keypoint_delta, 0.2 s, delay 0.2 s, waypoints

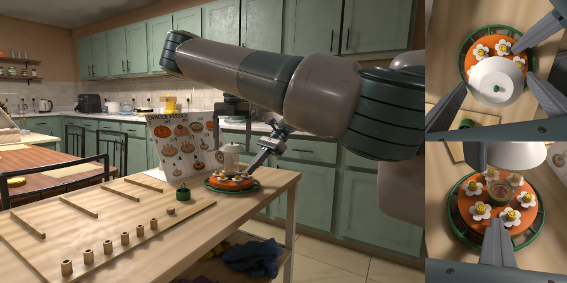R 141 286 971, -66 70 -27, -38 0 93, 0. L 72 181 944, 0 100 0, 96 0 -27, 106. Base. Camera 1154, 0 17 99, 100 0 0

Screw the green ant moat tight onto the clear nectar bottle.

R498503499505505501505505501 L500482500 B500500500
